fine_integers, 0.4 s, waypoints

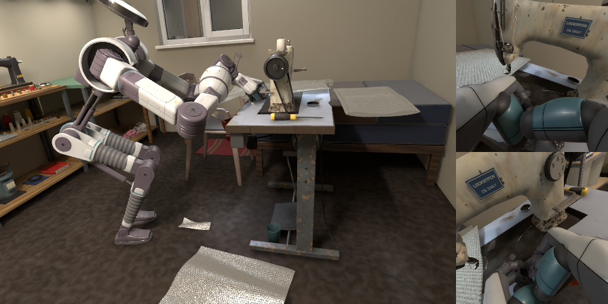R 805 -61 787, 51 53 -68, 43 -84 -33, 0, tips 29 54 100, 26 61 154, 8 55 93. L 818 -60 760, 18 -64 -75, -96 -27 -1, 8, tips 25 -37 134, 27 -75 135, 9 -56 78. Base. Camera 522 -1602 1132, 6 92 -39, 99 -10 -8
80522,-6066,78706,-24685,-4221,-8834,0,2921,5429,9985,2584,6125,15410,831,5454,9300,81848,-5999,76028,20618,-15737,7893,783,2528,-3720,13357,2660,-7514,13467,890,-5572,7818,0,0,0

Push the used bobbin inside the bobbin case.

80333,-6198,78510,-24748,-4202,-8761,0,2970,5529,10041,2443,6890,15527,830,5453,9289,81973,-5902,75940,20656,-15706,7866,0,2609,-4549,13129,2770,-6674,13062,886,-5575,7852,-11,7,3
